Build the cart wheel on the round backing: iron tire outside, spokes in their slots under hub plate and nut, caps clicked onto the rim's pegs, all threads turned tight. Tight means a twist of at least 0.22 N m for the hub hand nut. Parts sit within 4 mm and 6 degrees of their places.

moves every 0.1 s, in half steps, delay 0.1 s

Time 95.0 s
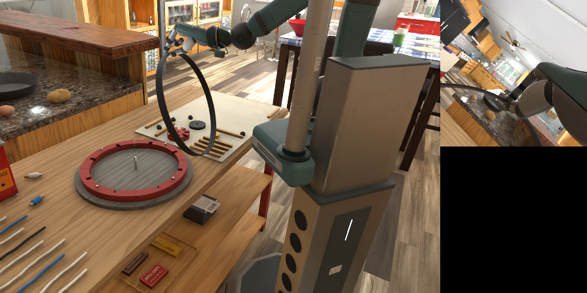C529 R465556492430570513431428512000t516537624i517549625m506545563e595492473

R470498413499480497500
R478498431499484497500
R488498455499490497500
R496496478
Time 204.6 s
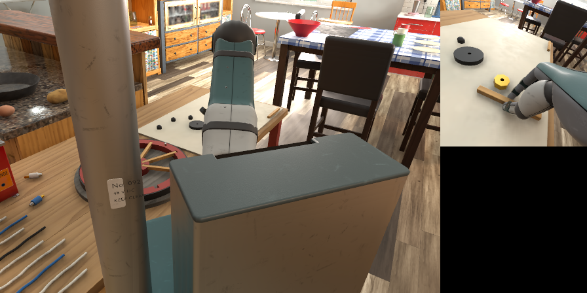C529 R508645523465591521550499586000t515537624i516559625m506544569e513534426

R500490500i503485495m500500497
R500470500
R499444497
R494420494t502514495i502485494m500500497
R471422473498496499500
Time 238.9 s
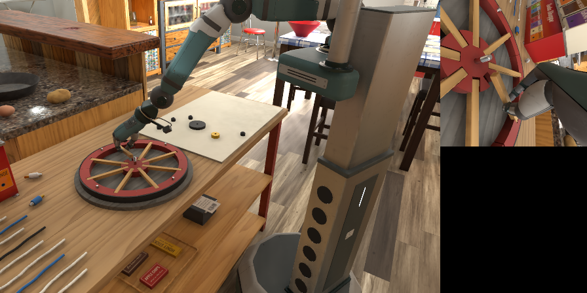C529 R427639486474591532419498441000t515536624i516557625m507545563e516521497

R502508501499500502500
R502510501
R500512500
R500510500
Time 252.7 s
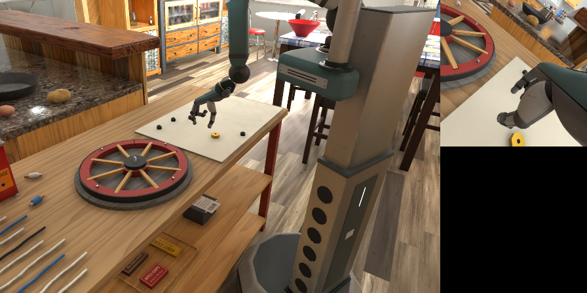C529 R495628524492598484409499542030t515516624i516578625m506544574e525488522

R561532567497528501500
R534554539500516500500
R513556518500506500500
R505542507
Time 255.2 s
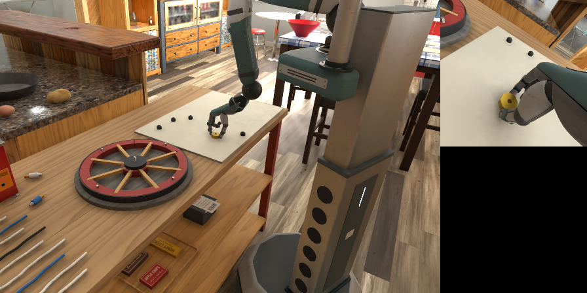C529 R506645536488598483418500558018t515524624i516569626m506544574e522508537

Rt501514496i501486496m500500497
Rt502519495i502481495
Rm500500497
Rt502519495i503482494m500500497
Rm500500497
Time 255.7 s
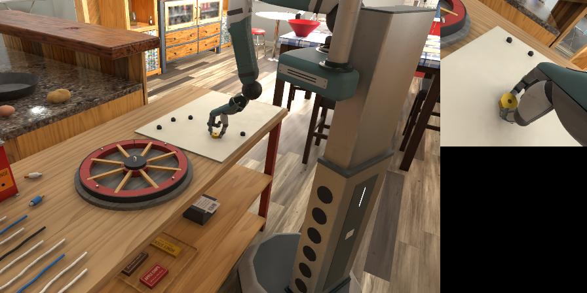C529 R506645536488598483418500558016t515525624i515567625m506544571e522508537

Rm500500497
R500496500
R500480500i502483495m500500497
R500458500
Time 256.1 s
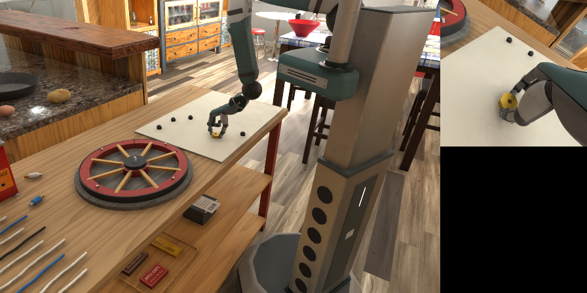C529 R506645536488598483418500558016t515525624i516567625m506544568e522508537

R497432496m500500497
R490416490500498500500
R462430461500486500500i502482495m500501498
R432456429500476500500
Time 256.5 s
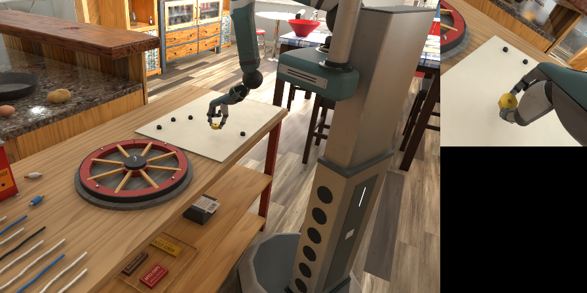C529 R505632535488598483418500557016t515525624i516567625m506544565e526494535

R413480410500472500500
R406494404500472500500
R407500402500472500500
R408500400500474500500
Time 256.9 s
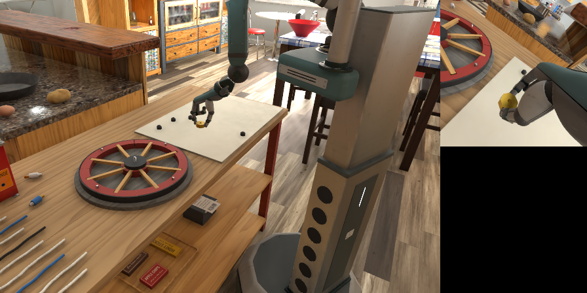C529 R488627519491598481409500541016t515525624i516567625m506545563e525488520

R407498399500476500500
R406498401499478502500
R407500402499480502500
R409500403499482502500
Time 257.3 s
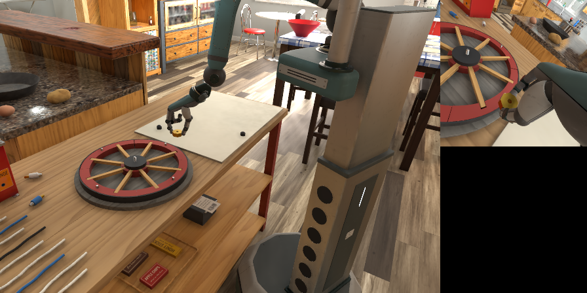C529 R469627499495598480403500524016t515525624i516567625m506545563e523491507

R407500402500484500500
R412498407500484500500
R424498418499488502500
R439500435499490502500
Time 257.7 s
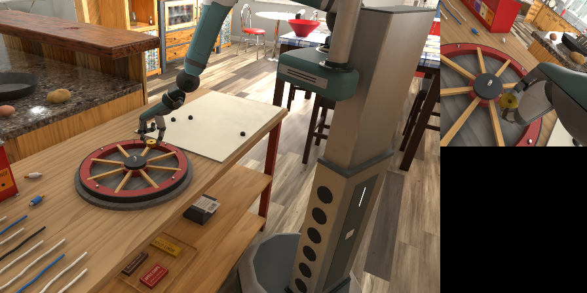C529 R450627479498598480401501511016t515525624i516567625m506545563e521498496

R464510462
R484520482
R494518494499500502500
hold
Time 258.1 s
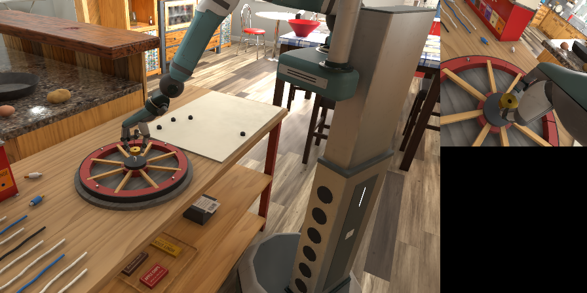C529 R441629469499598480400500506016t515525624i516568625m506545563e519505492

R500500500
R502500501
hold
hold
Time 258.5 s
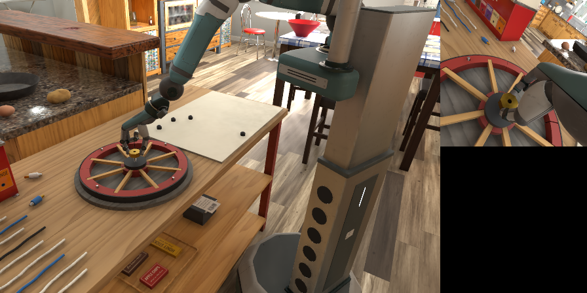C529 R441630469498598479400500506016t515525624i516568625m506545563e519507492

R500502500499500502500
R499506502499502502500
R499510502
R500512500
R500512500
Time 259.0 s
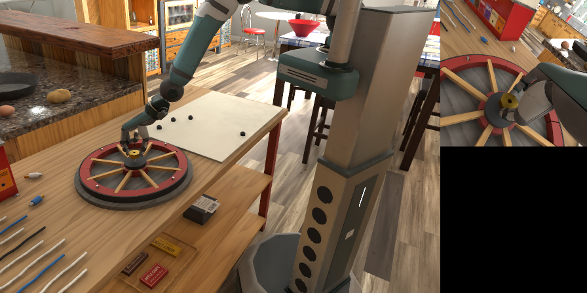C529 R440631469498598479400499507016t515525624i516568625m506545563e519508492

R500510500
R500508500
R502508501
hold
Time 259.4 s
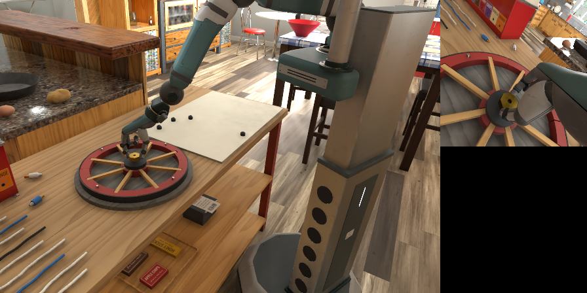C529 R440634469498598479400499507016t515525624i516567625m506545563e518510492

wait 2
Rt501514496i501486496m500500499
Rt500505499i500495499m500500499
Rt500499500i500501500m500500501
Rt500497500i501503500m500500501
Rt500495500i501505500
Rt500483500i500517500m500499505
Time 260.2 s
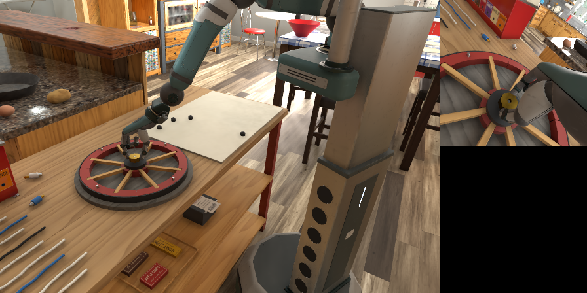C529 R440634469498598479400499507019t516523624i516570625m506545564e518510492

R500500500t500483500i500519500m500500506
Ri499513500m500500506
Rm500500505
Rm500499504
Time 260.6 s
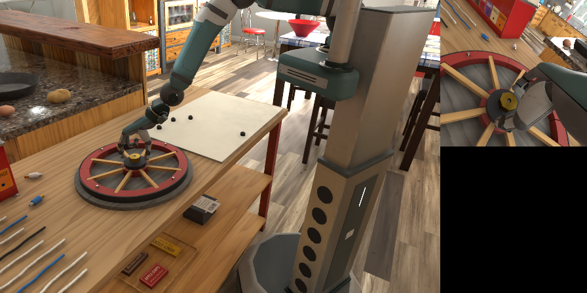C529 R440635469498598479400499507044t515507624i516588626m506545569e518511492

Rm500499503
hold
Rm500500501
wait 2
R507500499509490500500
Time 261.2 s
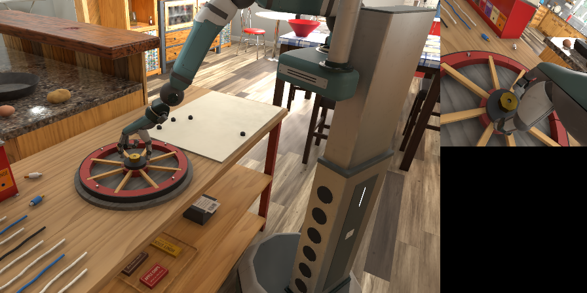C529 R440634469498598479400499507046t516505624i515588626m506544574e518511492

R514500499515480501500
R519500499520474502500
R519500499521474500500
R521500500521474500500
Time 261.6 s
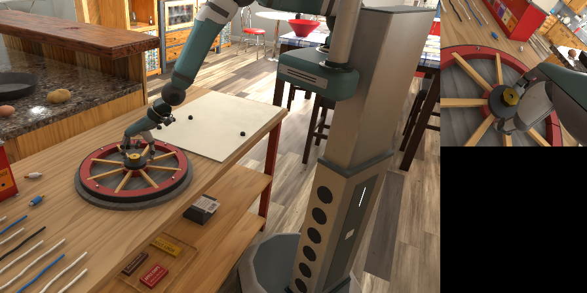C529 R443635469499599489400498492046t516505624i515588626m506544574e519509491

R520498502518474501500
R513498509513484500500
R512500520507494499500
R514500524i501495500
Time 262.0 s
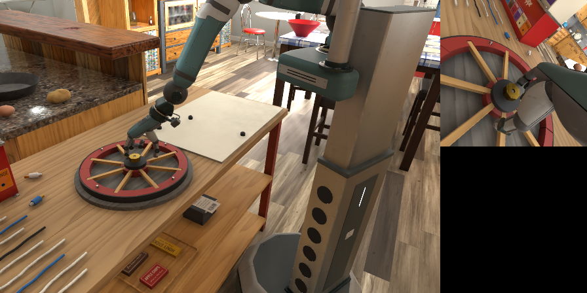C529 R446635471500600501402500478048t516505624i515593625m506544574e519507491

R518502521502500501500i501492500
R523502517i501490501
R527500510i501489501
R529500497i502489501
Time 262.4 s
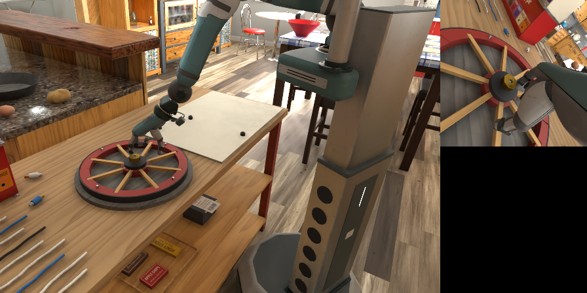C529 R449635476499600502402499478048t515505624i514592625m506544574e519505493

R527500487498500499500i502491501
R523500478496500498500
R516502475
R507502470496500498500i502502500
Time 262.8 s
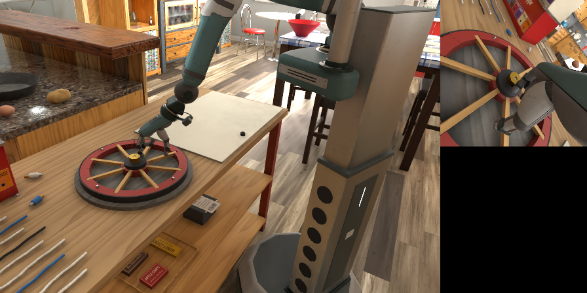C529 R454635474500600501402500478042t516505624i515581626m506544574e520503492

R501502469496500498500i502505500
R492500473i501507500
R485500478498500499500i500507500
R477498483i500509500
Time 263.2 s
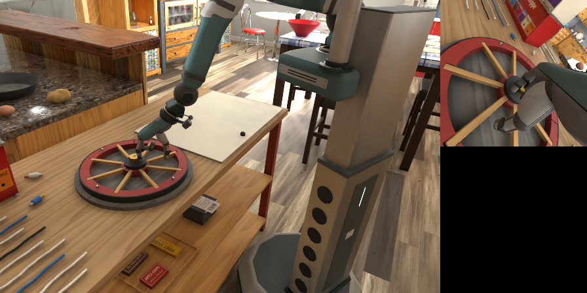C529 R454635468501600499403500478042t515505624i517581626m506544574e520504489

R473500490i499510499
R474500502i498510499
R475500512i498508499
R478498520502502501500i497506499
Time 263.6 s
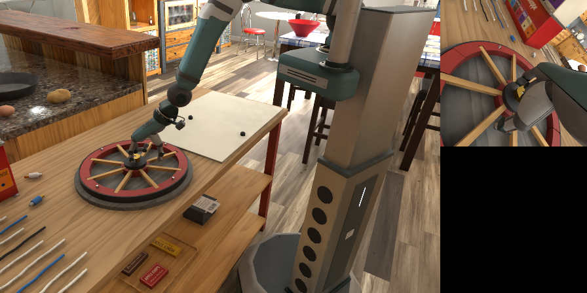C529 R450635466501600499403501477046t516505624i517589626m506544574e520506488

R483500527
R492500532504502502500i496499499
R500500534i497496500
R508500527502500501500i499494501
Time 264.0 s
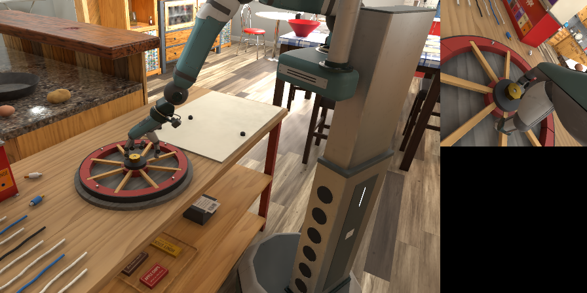C529 R447635471500600501403500478050t515505624i514596624m506544574e519507490

R514500524502500501500i500492501
R520500518i501492501
R525500509i502491501
R528500499i502491501
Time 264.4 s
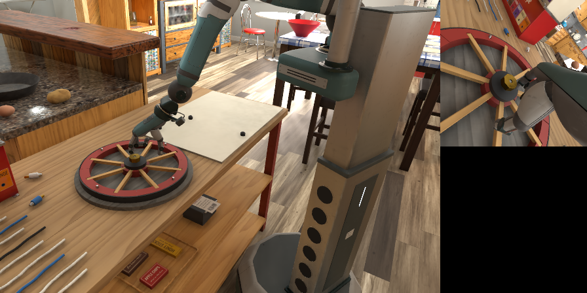C529 R449635475499600502402500478048t515505624i513593624m506544574e519506493

R528500490i503491501
R522500480498500499500
R516500475496500498500i503497501
R507500470i503501501
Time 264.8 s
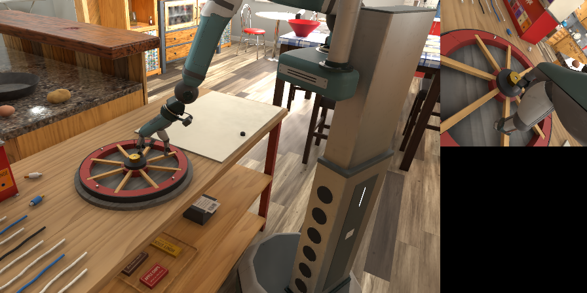C529 R454635474500600500402500478043t516505624i514582625m506544574e520503492

R499502468496498498500i502504501
R491502470i502506500
R484500475497500501500i501508500
R478500481i500509499
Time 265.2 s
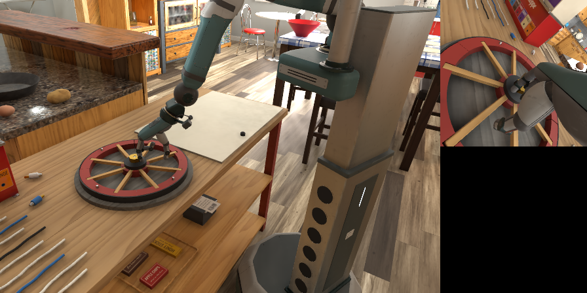C529 R454635468500600499403500478042t515505624i517581626m506544574e520504489

R474500488i499510499
R472500501i499510499
R474498511502500501500i498509499
R478498520
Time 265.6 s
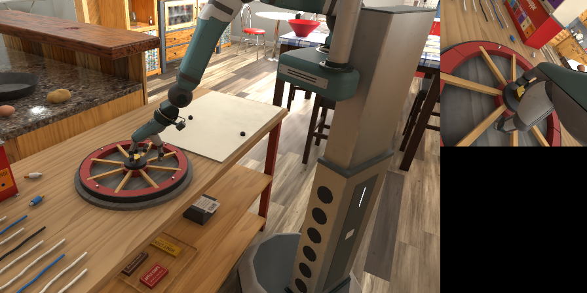C529 R450635466500600498403500478046t515505624i518589626m506544574e520506488

R482498524503502499500
R490500519i497500499
Ri497496500
Ri498495500
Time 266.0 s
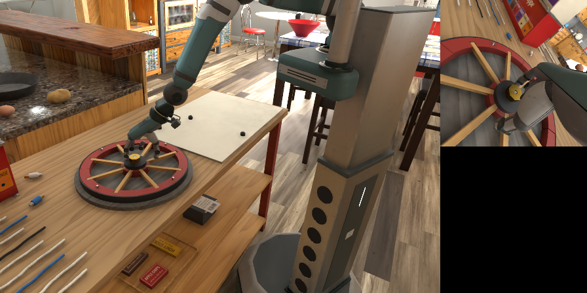C529 R447635470500600500402500478049t515505624i515595624m506544574e519508490

Ri499494501
R503500504i499493501
R502500513502500501500i500492501
R504500522i500491501
R511500526502500501500i500490501
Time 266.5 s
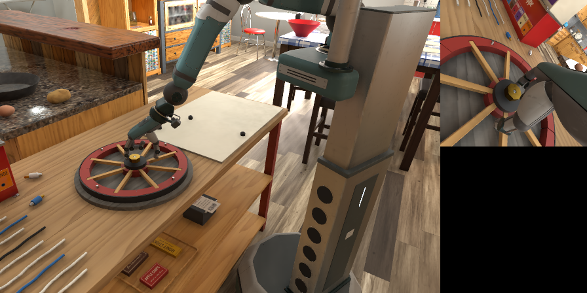C529 R446635471500600500402500478049t515505624i514594625m506544574e519508491

R517500523502500501500i501489501
R524500515i501489501
R527500508i502489501
R529500497
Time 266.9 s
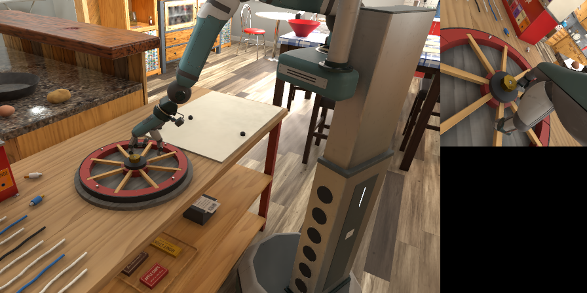C529 R449635475499600502402499478047t516505624i513590625m506544574e519506493

R525500488i503494500
R520500479498498499500i503499500
R515500476496500498500i502502500
R505498473i502505500
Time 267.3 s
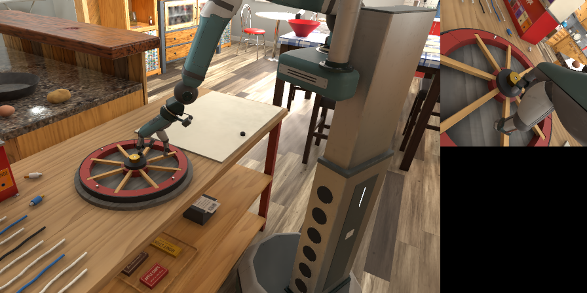C529 R454635474499600501402500478042t516505624i515579625m506544574e520504491

R498498470496500498500i501507500
R492500473i500507500
R485500478497500501500i500509500
R478500486i499510499
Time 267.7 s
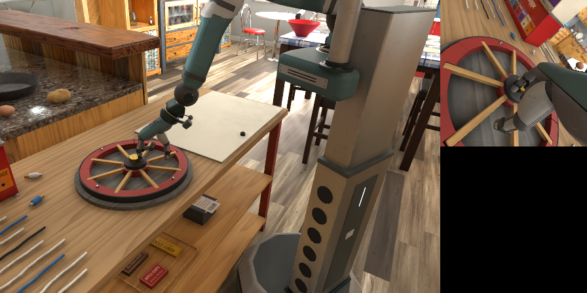C529 R455635468501600499402500478042t515505624i517581626m506544574e520504489

R474500493i499509499
R474498502i498509499
R474498511502500501500i497507499
R478498520
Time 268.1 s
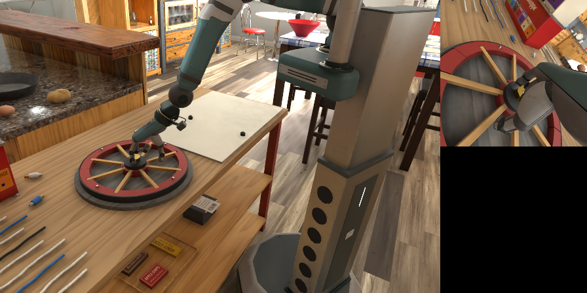C529 R450635466500600498403500478046t516505624i517589625m506544574e520506488

R483500527503502499500i497501499
R492500532503502499500i497498500
R500500534504500502500i497496501
R509500530504500502500i499494501
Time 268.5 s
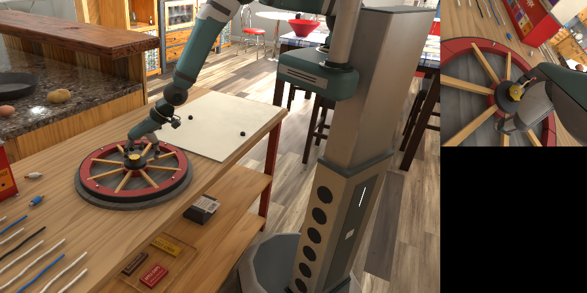C529 R447635471500600501402500478050t515505624i514596624m506544574e519507491

R514500524i500492501
R521500516i501491501
R525500509i502492501
R528500499i503491501
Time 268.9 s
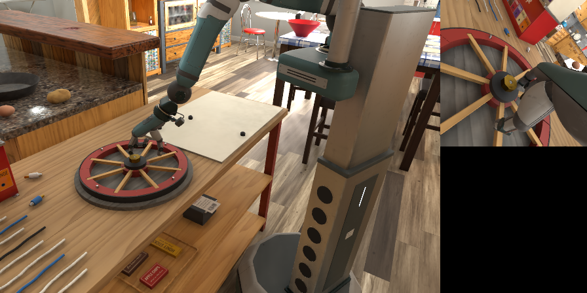C529 R449635475499600502402500478048t515505624i512593624m506544574e519506492

R526500489i503491501
R522500480498500499500i503493501
R517500473496500498500i503497501
R507500470i503501500
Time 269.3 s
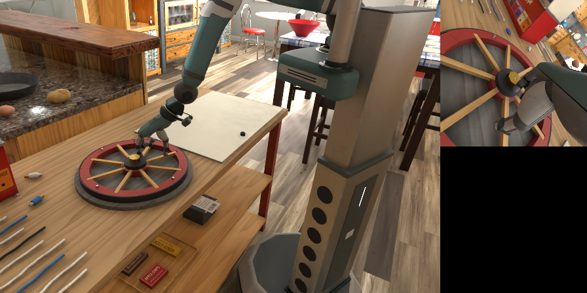C529 R454635474499600501402500478043t516505624i514583625m506544574e520504492

R498500470498498499500i502504500
R490500472498498499500i501507500
R486500476497500501500i500507500
R479500484i500509500
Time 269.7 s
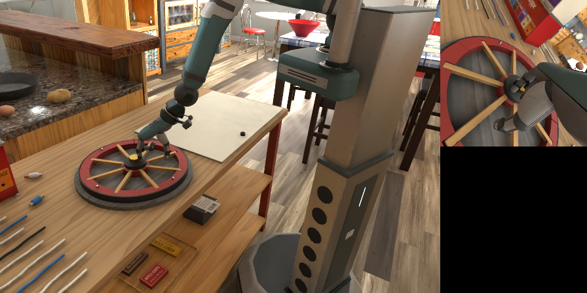C529 R455635468500600499403500478042t515505624i517581626m506544574e520504489

R475500491i499509499
R474498502i499510499
R474498511i498508499
R478498520502500501500i498507499
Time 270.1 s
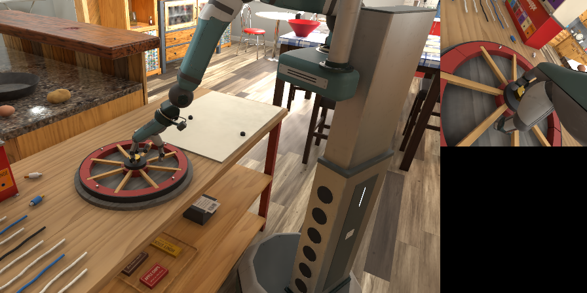C529 R450635466500600498403500478045t515505624i518587626m506544574e520506488

R484500525503500499500
R491500520i497500499
Ri497496500
Ri498495500
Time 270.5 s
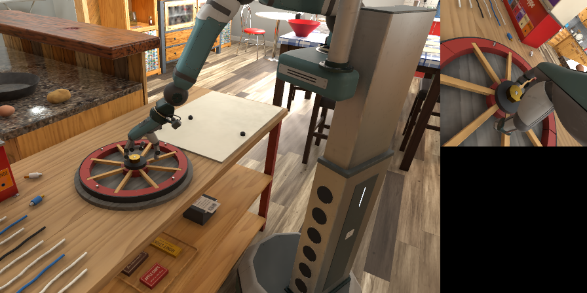C529 R447635469500600500403500478050t516505624i516595624m506544574e519508490

R501500503i499494501
R502500505500500500500i499493501
R501500514502500501500i500492501
R506500523i500491501
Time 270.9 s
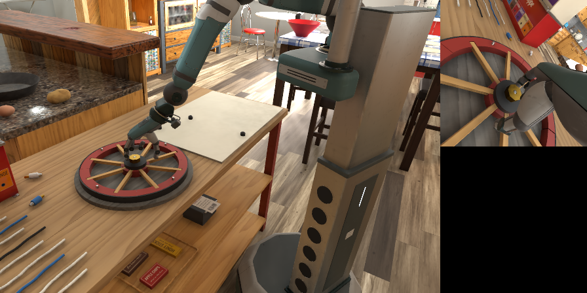C529 R447635470500600500403500478049t515505624i514594625m506544574e519508490

R511500526502500501500i500490501
R516500525502500501500i500489501
R523500517i501489501
R527500508i502489501
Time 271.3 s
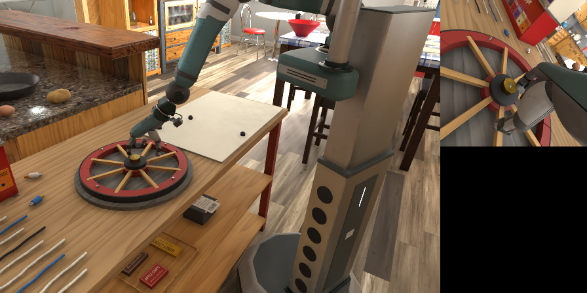C529 R448635474499600502402499478048t516505624i513592625m506544574e519506492

R529500497i503491501
R526500489498500499500
R521500482i503498500
R516500475496498498500i502501500
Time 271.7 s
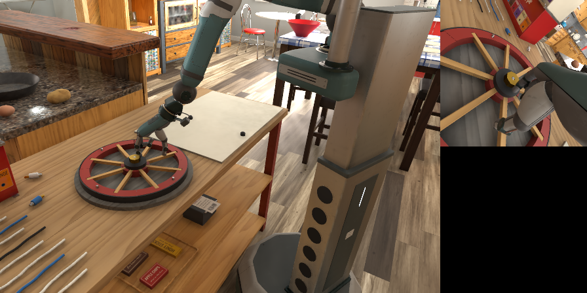C529 R453635475499600501402499478043t516505624i514581626m506544574e520504492

R506498472i501505500
R499498472496500498500i500507500
R491500475i500509500
R485500478497500501500i499508499
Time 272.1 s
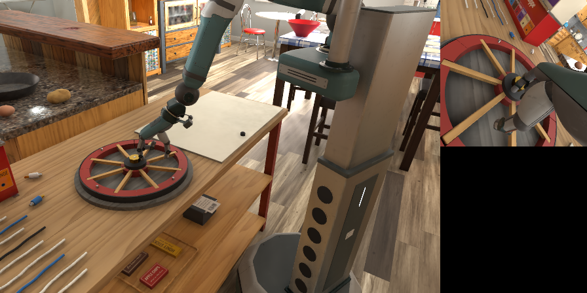C529 R455635470500600499402500478043t515505624i516582626m506544574e520504489

R479500484i499509499
R474500493i499511499
R471500503i498511499
R473498513502500501500i498509499
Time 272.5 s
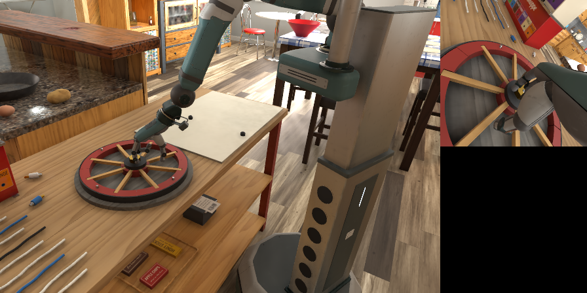C529 R452635466500600498403500478044t516505624i517585626m506544574e520506488

R478498520i497506499
R486500526503502499500
R493500530503502499500i498498500
R500500530504500502500i499496500
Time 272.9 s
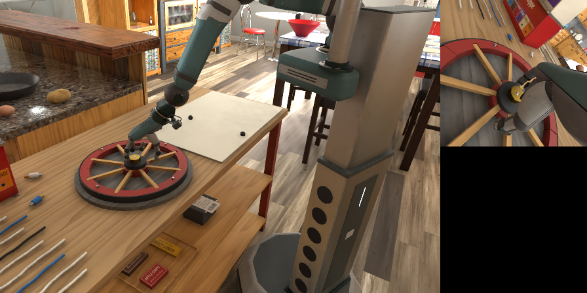C529 R447635469500600500403500478050t516505624i515596624m506544574e519508490

R508500527504500502500i499493501
R514500524i500493501
R521500516i501492501
R525498509i502492501
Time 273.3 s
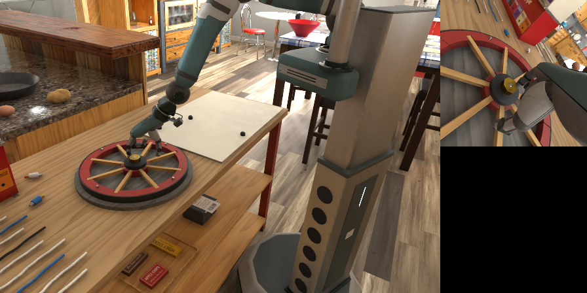C529 R448635474499600502402499478049t515505624i513594624m506544574e519506492

R526498498i502493501
R526500489i503493501
R522500480498498499500i503494501
R517500473496498498500
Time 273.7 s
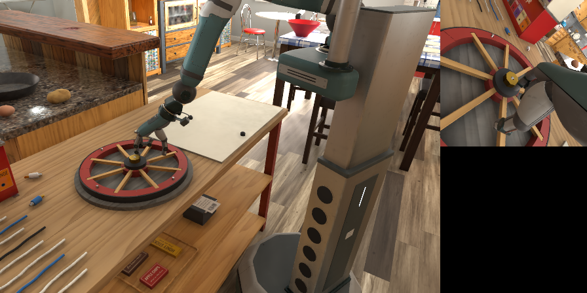C529 R453635475499600501402499478045t516505624i514585625m506544574e520504492

R508500468i503500500
R499500468496500498500i502503500
R491500470i502506500
R484500475497500501500i500507500
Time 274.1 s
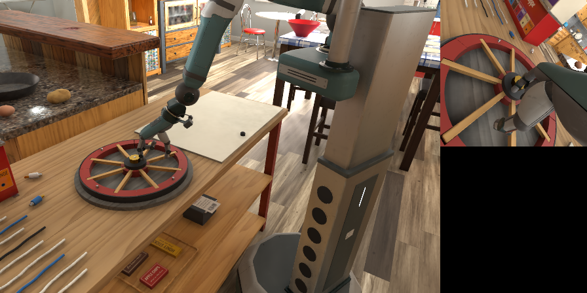C529 R455635470500600499402500478043t516505624i516581626m506544574e520504489

R479500484i500508500
R475498491i499509499
R472498501i498510499
R474498511502500501500i498509499
